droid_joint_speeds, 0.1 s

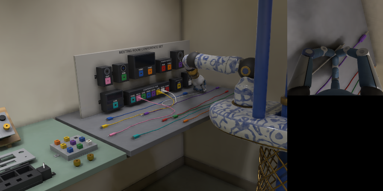R joints -2 84 -67 60 43 48 115, 604 -399 7, -3 -59 -81, -88 -36 30, 6, tips 0 -11 133, 10 6 132, -10 7 133. Torso joints 514. Base. Camera -556 1262 526, 71 -65 -26, -69 -73 -5

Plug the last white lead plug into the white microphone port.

[-0.03, -0.05, -0.01, 0.05, -0.01, 0.01, -0.03, 1.00, 0.000, 0.000, 0.000, 0.000, 0.000, 0.000, 0.000, 0.000, 0.000, 0.000, 0.000, 0.000, 0.00]
